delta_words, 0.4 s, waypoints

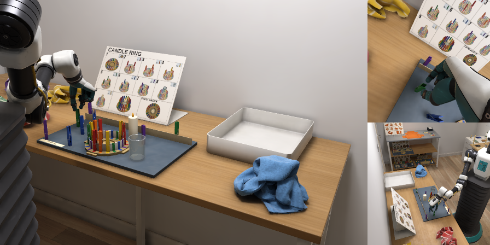R -392 487 1414, -17 99 1, 46 7 88, 8, tips 15 30 125, 15 64 126, 6 44 74, -10 40 66, -22 39 60. Base. Camera 586, 1 36 93, 100 -3 0

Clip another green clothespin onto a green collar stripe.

R left 2 down 10 away 2 tipright 1 close 8t500509500i501490500m500500500r500500500l500500500 B500500500
